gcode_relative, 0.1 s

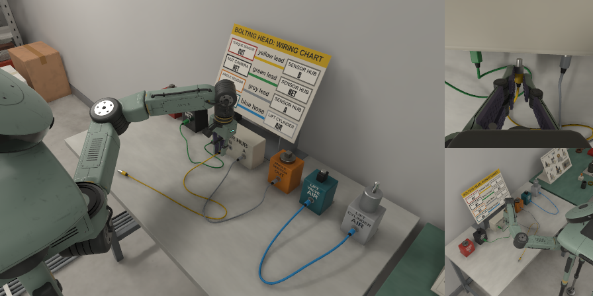R 757 85 64, 4 12 -99, 2 -99 -12, 12. Base. Camera 126 -589 801, 54 57 -62, 73 -68 1

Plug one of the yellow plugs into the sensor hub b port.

G91 G1 X0.8 Y0.0 Z-0.4 A-0.1 B0.1 C-0.1 S0.3
